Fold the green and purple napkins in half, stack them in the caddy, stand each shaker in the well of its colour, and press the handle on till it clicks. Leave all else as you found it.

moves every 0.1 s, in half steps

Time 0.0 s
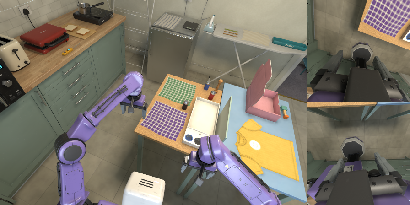C548 R560677314500600500598500478094e616654261 L490669379500600500598500478094e440643318

hold
R500496500 L500498500
R500488500e500490500 L500490500e500490500
R500476500e500476500 L500476500e500476500
R500462500e500462500 L500462500e500460500
R498450499e500450500 L500448500e500450500
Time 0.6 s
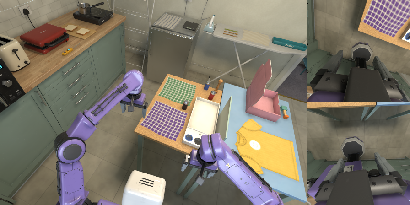C548 R560674314500600500598500478094e616651261 L490667379500600500598500478094e440640318

R498438499e498442499 L500438500e504444498
R500432500e496438499 L500432500e506442500
R500436500e497438497 L500434500e504442498
R500436500e498440499 L498436499e503442500
R500442500e500442500 L500442500e500442500
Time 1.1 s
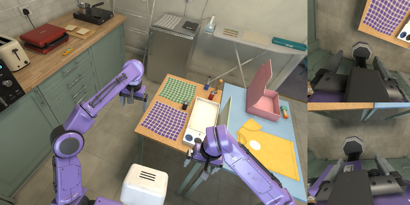C548 R559661314500600500598500478094e616640261 L490654379500600500598500478094e441629318

R500442500e500442500 L500444500e500442500
R500444500e500444500 L500444500e500442500
R500442500e500444500 L500442500e500444500
R500444500e500444500 L500442500e500444500
R500442500e500444500 L500442500e500444500
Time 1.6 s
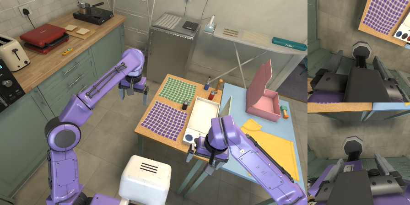C548 R559650314500600500598500478094e616628261 L490642379500600500598500478094e441617318

R500444500e500444500 L500444500e500444500
R500442500e500444500 L500444500e500444500
R500444500e500444500 L500444500e500444500
R500446500e500444500 L500446500e498444499
R500446500e502446501 L500446500e497444500
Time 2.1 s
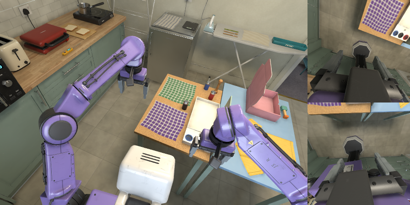C548 R559638314500600500598500478094e616617261 L490631379500600500598500478094e441606318

R500446500e502444501 L500446500e497444500
R500444500e500444500 L500442500e498442499
R500446500e501444498 L500446500e497442500
R500454500e504448501 L500454500e493442499
R498466499e504460501 L498466499e492454501
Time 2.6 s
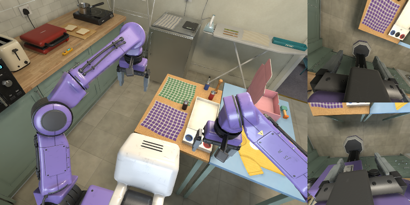C548 R560628314500600500598500478094e616606261 L490621379500600500598500478094e441595318

R498480499 L498480499e494472500
hold
R500496500 L500496500
hold
hold
hold
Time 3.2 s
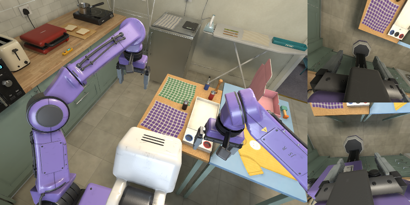C548 R559626314500600500598500478094e616603261 L490618379500600500598500478094e440592318

hold
R500500503
R502504507503500500500
R505510518505500497500
R508516531510502495500
R510522543514502493500e500500506
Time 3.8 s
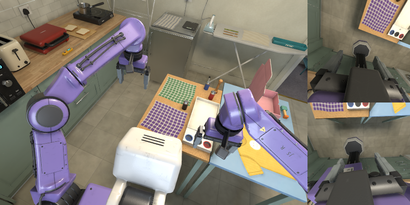C548 R560627316501600503597499478094e616604262 L490618379500600500598500478094e440592318

R512528556518502495500e500500506
R516536567522502493500e502502504
R516540578526502491500e502504507
R517546587531500492500e502506510
R515548595533500492500e504506511
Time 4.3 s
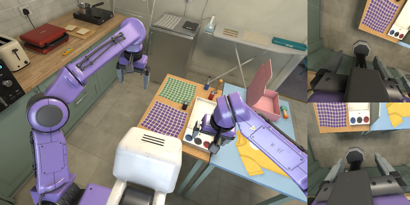C548 R563635331507598519597498476094e617604263 L490618379500600500598500478094e440591318

R511552600537498495500e505508512
R506554606540496497500e504508514
R499558608541492499500e504510514
R491560607543488503500e504510514
R481560603544484507500e505512515 L500500500
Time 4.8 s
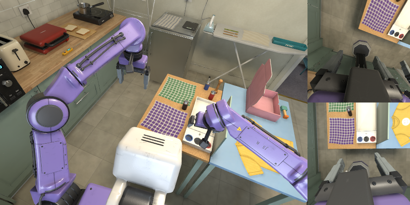C548 R564646352507590544598502480094e617605266 L490618379500600500598500478094e440592318

R469562596543482511500e507512514
R456564586542478518500e507514517
R443564575541474523500e507514517
R430556564542468528500e505514515
R420532555543464533500e504510514
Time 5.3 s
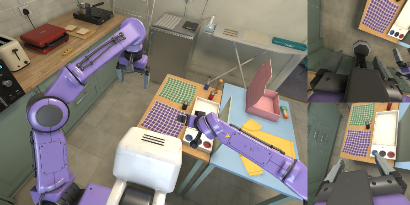C548 R554658368487574567598518499094e618607270 L490618379500600500598500478094e440591318

R408490553550460534500e499504510
R397436551560454534500e492494509
R382388537569446531500e485486505
R369360513570434527500e480478501
R361364476561422516500e476474500
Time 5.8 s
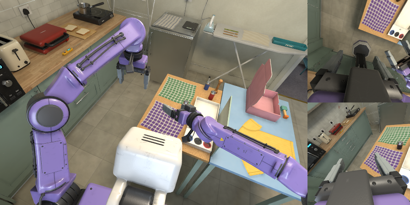C548 R533643376449536578586530542094e616606272 L490618379500600500598500478094e440591318

R363394438544412504500e474472499
R378442406528408490500e477476499
R400492383512410474500e479478497
R432540374499416459500e480480498
R466572375489424445500e480480498
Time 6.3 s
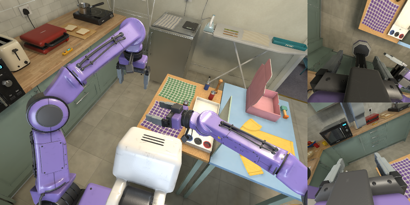C548 R511636357416535542549514586094e611601271 L490618379500600500598500478094e440591318

R502594382482432436500e479480497
R536606396478444428500e479482497
R565606414478456422500e479482497
R588598430479466418500e479482497
R604586448482476418500e480484498
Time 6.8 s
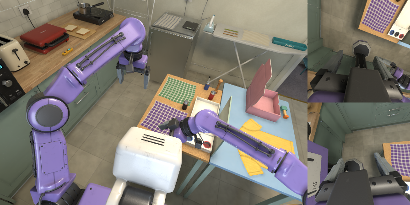C548 R520656338435576507522510597094e607597270 L490618379500600500598500478094e440591318

R614572461485484420500e481484497
R617556475489490424500e481486497
R615540487494494428500e484486497
R606526494497498436500e484488497
R595514501499500443500e486490498
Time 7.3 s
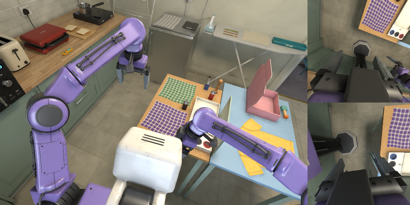C548 R542666334477597499520506598094e604595269 L490618379500600500598500478094e440591318

R581506502501502453500e489492498
R564500503502502462500e491494498
R547498504502502473500e493494499
R530498502502502483500e494496500
hold
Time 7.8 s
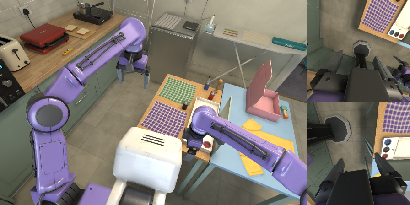C548 R553666335499600500522500598094e603594269 L490618379500600500598500478094e440591318

hold
hold
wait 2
L500504497500504500500
L501516493499514502500
L502532489499528502500e484500497
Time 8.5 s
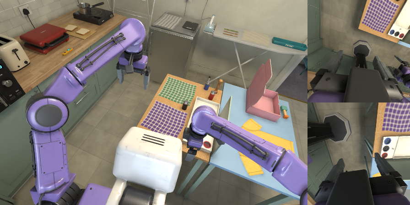C548 R553666335500600500522500598094e603593269 L490619379500600500597500476094e439591318

L502550480496544502500e477498493
L504568471496558502500e468498491
L502584462496574502500e460498488
L503598452496586502500e452498488
L500606442497596500500e449500485
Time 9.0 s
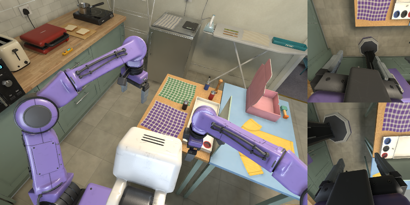C548 R553666335500600500522500598094e603594269 L491632373498600498580500440094e433591316

L500612433497604500500e447502485
L498612426498608499500e448504484
L498610424500608497500e449506485
L498600424500602494500e452506485
L495590427500592494500e458508487
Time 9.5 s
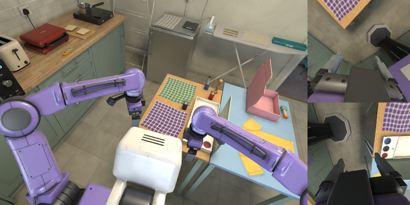C548 R553666335500600500522500598094e603594269 L491654359498600499521500402094e423592313

L496574435501580496500e465506488
L496558446501564496500e473506492
L499538462500544497500e481504494
L500520479
L499508492500510500500
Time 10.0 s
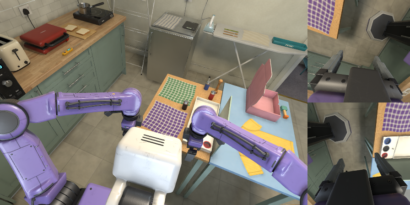C548 R553666335500600500522500598094e603594269 L490666349500600500479500402094e417593311

hold
hold
hold
B500500501
B501500505
B503500512
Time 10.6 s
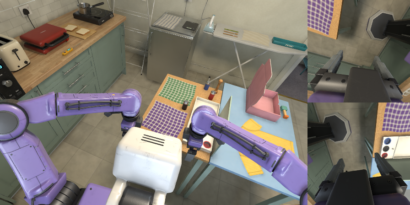C548 R553666335500600500522500598094e603594269 L490666349500600500478500402094e417593311

L500500500 B505500521
R497500503 L499500502 B506500530
B507500537
L497500500 B509500544
B511501550
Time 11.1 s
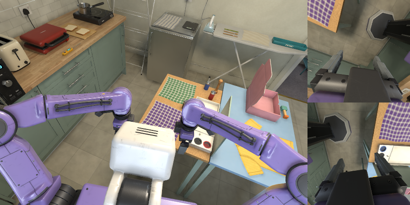C548 R544666343500600500512500599094e600594283 L480666350500600500489500401094e411593305

B512501557
B513501563
L497500500 B514501568
R497500500500498500500 B516501574
B517501578
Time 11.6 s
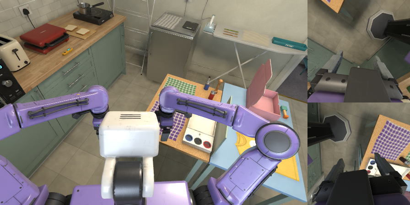C548 R522666357500600500489500599094e590594311 L458666350500600500511500401094e401593291

B517501582
B517502585
B518502589
B519502590
L498500499 B519502590
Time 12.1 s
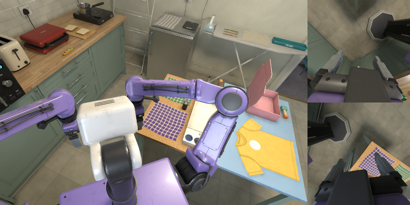C548 R489666368500600500459500591094e568594344 L430666342500600500540500408094e393593268

B519502590
B519502591
B519502590
B519502589
B518502586
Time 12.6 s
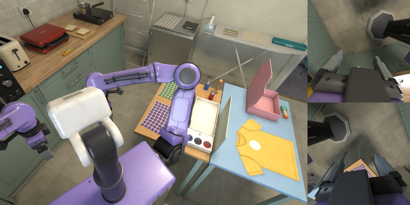C548 R452666369500600500433500574094e535594370 L404666325500600500567500425094e393593244

B518502583
B517502579
B516501575
B514501570
B513501566
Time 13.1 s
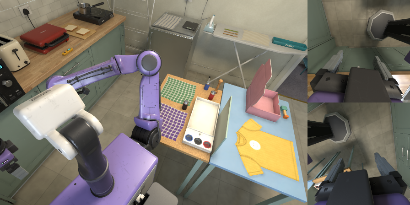C548 R422666360500600500415500553094e501594384 L387666305500600500584500446094e398593223

B512501561
B511501554
L502500501 B510501547
R502500501 B509501540
B507501532
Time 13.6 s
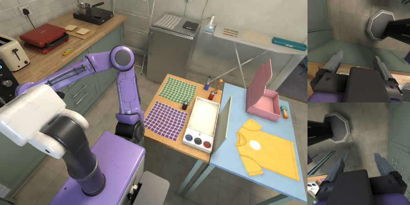C548 R403666349500600500407500537094e477594387 L379666289500600500593500462094e405593211

B505501525
B503501517
R504500501500502500500 L502498501 B502501510
B501501502
B503501496
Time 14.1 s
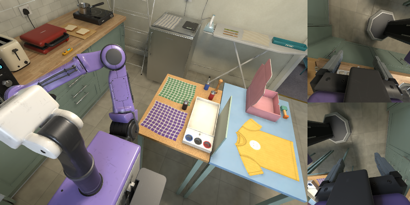C548 R399666346500600500406500533094e470594387 L377666284500600500595500467094e407593208

B508501490
B513500483
R496500502 L496502502 B517500476
B521500469
R500500503 B525500465
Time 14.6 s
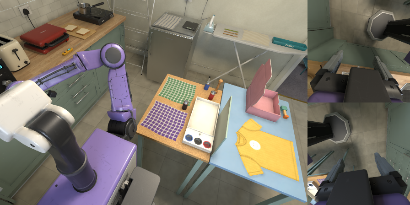C548 R396666352500600500407500538094e469594390 L372666291500600500593500463094e397593214

L500500503 B529499458
B533499452
B537498447
R499502504 B541498443
B544497437
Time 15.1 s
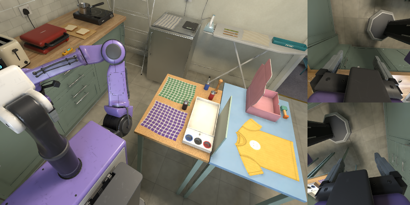C548 R392666370500600500414500551094e469594397 L359666314500600500586500450094e373593233

L500500503 B548497434
B551496430
B554496428
R500500503 B557495424
B560495423
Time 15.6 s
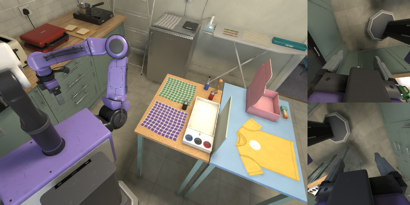C548 R391666398500600500428500569094e473594407 L346666352500600500572500431094e341593270

B562494420
B564494418
B567493416
B569493416
L503500503 B570493414
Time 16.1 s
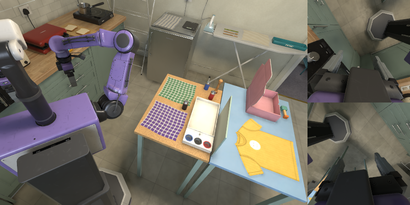C548 R400666434500600500451500587094e480594418 L343666402500600500549500413094e314593325

B571493413
L504500501500502500500 B573493412
B574493410
B574493409
B574492408
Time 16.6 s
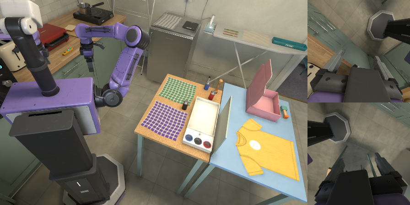C548 R419666469500600500481500598094e491594428 L356666456500600500519500402094e304593393

B575492408
B575492409
B575493411
B574493411
L501498498 B573493412
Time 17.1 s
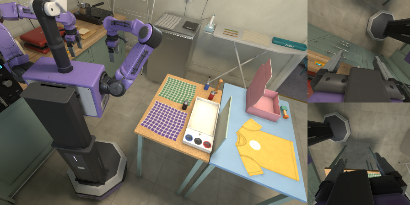C548 R450666497500600500514500599094e505594435 L386666505500600500486500401094e317593462

B572493412
B570493415
B569494418
B567494420
B566495424
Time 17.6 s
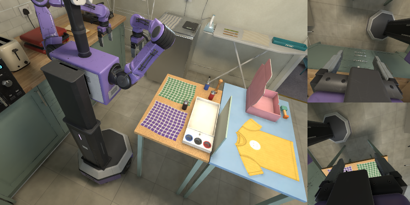C548 R487666511500600500544500590094e520594436 L429666540500600500456500410094e349593520

B563495425
B561496429
B558496431
B556496435
B553497438
